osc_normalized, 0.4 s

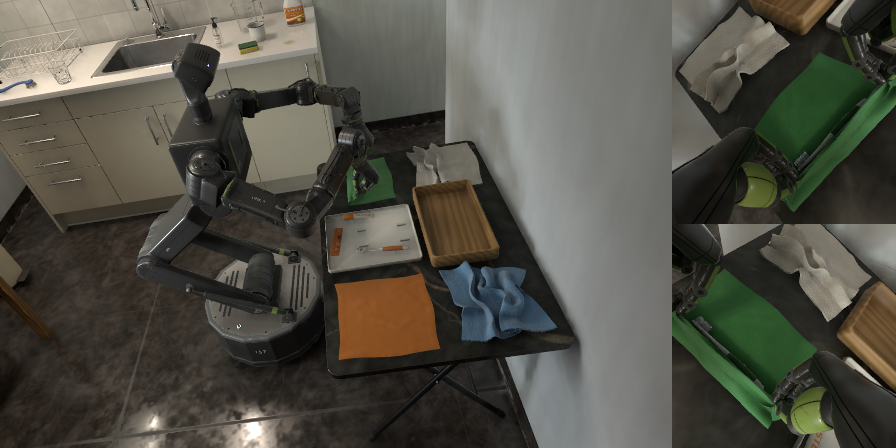R 477 -74 49, -47 0 -88, 86 20 -46, 0, tips 16 46 122, 23 51 124, 6 48 123, -10 43 56, -22 41 51. L 473 122 48, -47 0 -88, -86 20 47, 0, tips 16 -40 125, 24 -50 125, 6 -49 126, -10 -43 56, -22 -42 51. Base. Camera 547 -1335 1029, -10 74 -66, 99 0 -15

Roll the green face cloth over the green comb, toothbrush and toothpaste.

[0.122, -0.009, -0.024, 0.000, 0.117, 0.000, 1.00, 0.000, 0.000, 0.000, 0.000, 0.000, 0.000, 0.000, 0.000, 0.000, 0.000, 0.000, 0.000, 0.000, 0.000, 0.000, 0.119, 0.008, -0.028, -0.003, 0.106, 0.001, 1.00, 0.000, 0.000, 0.000, 0.000, 0.000, 0.000, 0.000, 0.000, 0.000, 0.000, 0.000, 0.000, 0.000, 0.000, 0.000, 0.000, 0.000, 0.000]
